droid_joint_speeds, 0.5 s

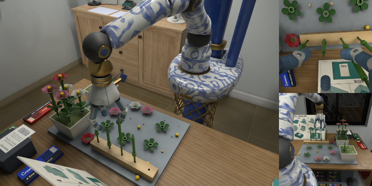R joints -7 46 -29 68 22 70 -78, 626 -85 963, 0 0 -100, 54 84 0, 55, tips 0 -35 147, 31 18 147, -30 18 147. Torso joints 523. Base. Camera 968 263 1426, -67 -44 -60, -54 84 -1

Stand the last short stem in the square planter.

[0.03, 0.06, 0.03, 0.02, 0.02, -0.08, -0.02, 0.77, 0.000, 0.024, 0.000, -0.020, -0.011, 0.000, 0.021, -0.013, 0.000, 0.000, 0.000, 0.000, 0.000]
